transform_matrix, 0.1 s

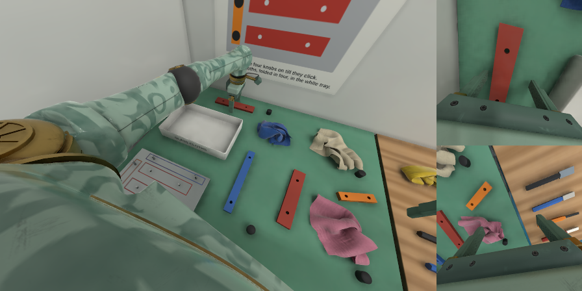R 457 -340 942, 0 0 -100, 0 -100 0, 110. L 670 305 824, 0 -1 -100, -98 -19 0, 88. Base. Head 35 55. Camera 155 41 1291, 47 33 -82, 57 -82 0
right matrix: 1.000 0.001 -0.001 0.457 0.001 -1.000 -0.002 -0.340 -0.001 0.002 -1.000 0.942; gripper: 0.110
left matrix: 0.188 -0.982 0.003 0.670 -0.982 -0.188 -0.006 0.305 0.007 -0.002 -1.000 0.824; gripper: 0.088
base: 0.000 0.000 0.000
head: 0.613 0.961

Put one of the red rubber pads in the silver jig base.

right matrix: 1.000 0.001 0.000 0.457 0.001 -1.000 -0.002 -0.340 0.000 0.002 -1.000 0.942
left matrix: 0.188 -0.982 0.004 0.670 -0.982 -0.188 -0.006 0.305 0.006 -0.002 -1.000 0.820
